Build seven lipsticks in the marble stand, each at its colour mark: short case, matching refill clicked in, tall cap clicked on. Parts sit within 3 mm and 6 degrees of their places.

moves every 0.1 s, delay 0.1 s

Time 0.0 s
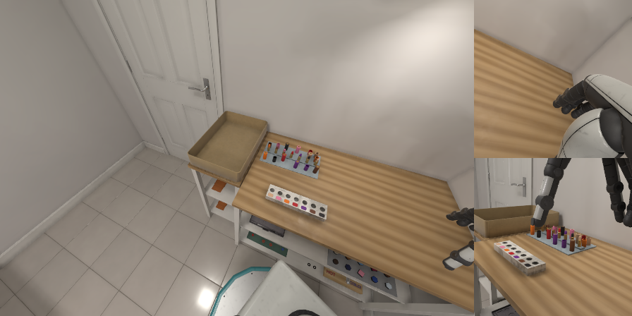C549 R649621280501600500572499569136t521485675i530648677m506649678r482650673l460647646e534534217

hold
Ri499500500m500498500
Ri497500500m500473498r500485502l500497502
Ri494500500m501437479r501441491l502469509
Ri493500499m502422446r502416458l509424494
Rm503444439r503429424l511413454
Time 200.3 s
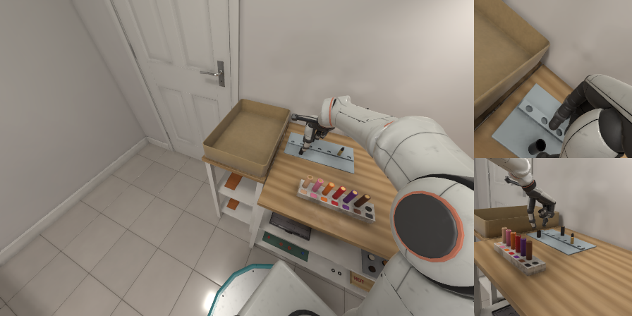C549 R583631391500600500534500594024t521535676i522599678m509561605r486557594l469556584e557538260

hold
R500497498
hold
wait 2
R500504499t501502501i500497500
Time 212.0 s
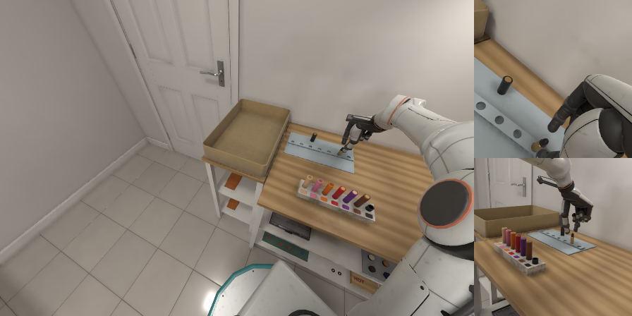C549 R628630386500600500534500594017t522539677i522593678m509561605r486557593l470555584e573544265

R500511499500500500500t499504500i500493500
R500504499t500504500i501493500
Rt500504500i501493500
Rt500505500i501493500
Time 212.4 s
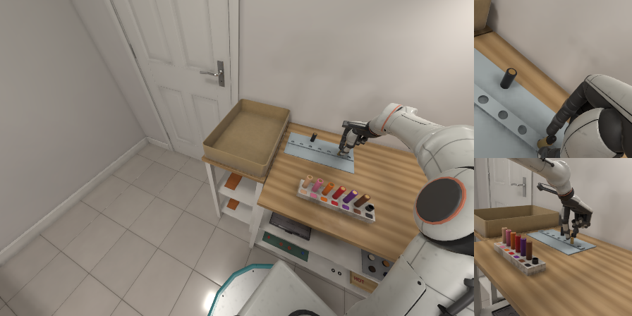C549 R628636386500600500534500594009t521543677i522586679m509561605r486557593l470555584e573545266

Rt500505500i501493500
Rt500505500i501493500
Rt501504499i501494498
Rt501510497i502488495m500501497r500500497l500501497
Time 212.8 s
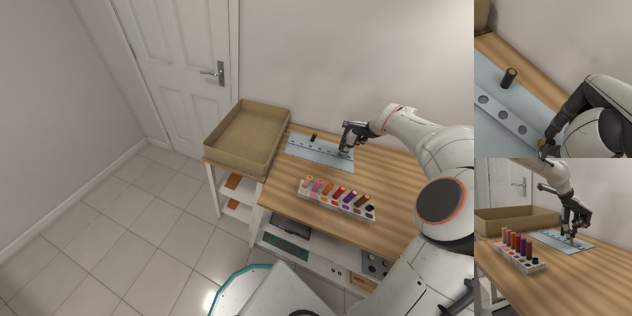C549 R628636386500600500534500594002t521547677i523580680m509561605r486557593l470555584e573545266

Rt502517494i503483492m500499495r500500496l501501496
Rt502518494i503483493m500500495r500500496
Rt502519494i503481493m500500495r500500496l501501496
R500498498m500500495r500500496
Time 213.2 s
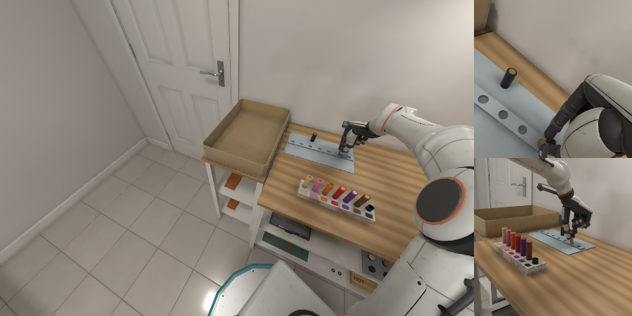C549 R628636386500600500534500594000t521549676i524578678m509561600r486557590l470556581e573545266

R500492498m500500496r500501496l501501497
R500486496m500500496r500501496l500501497
R499479487m500500496r499501496l500501497
R499476475
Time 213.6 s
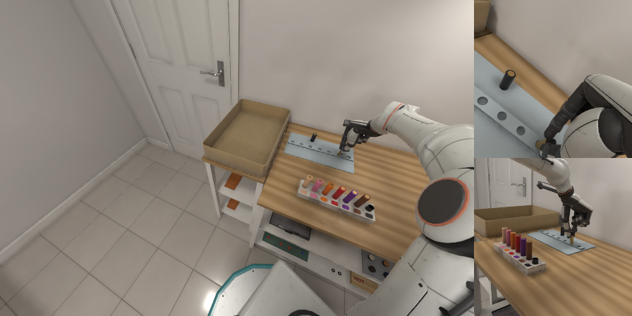C549 R628634386500600500534500594000t521549676i524578679m509562595r486558585l470558577e573544265

R498479462m500501496r499501497l500501497
R498488453500500500500
R498494448500500500500
R498497447t503518494m500502499r500502498
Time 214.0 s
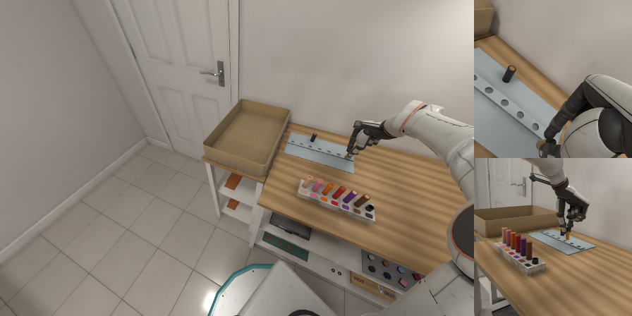C549 R627626371501600501534499594000t521549676i524578679m509563590r486559581l469559573e568537253

R498499447
R497499447499500501500
R497498447500500501500
R498498447
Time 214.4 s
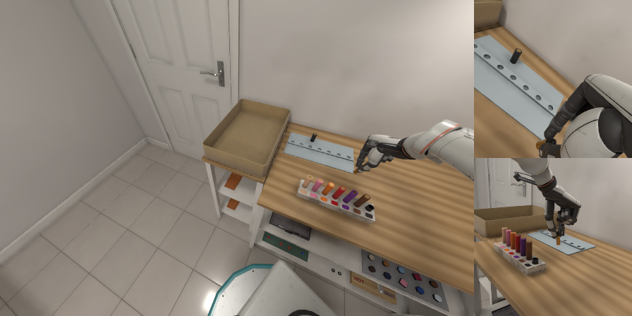C549 R626625349501600502534498594001t521549676i524578679m509564589r486560580l469559573e559531236

R498499447
R497499448
R498500454
R499501461
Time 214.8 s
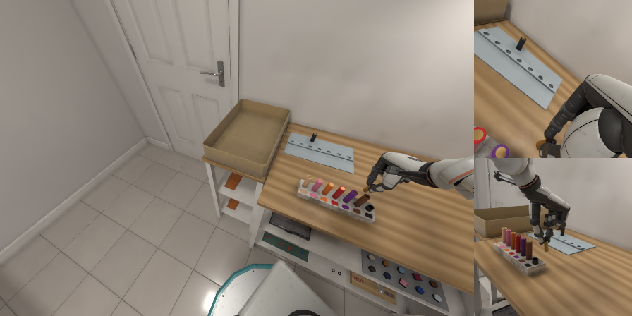C549 R625625327501600503534496594001t521549676i524578679m509564589r486560580l469559573e549529223

R499504474
R499505486t504517495r500501499
R500504495
R500501498499500500500
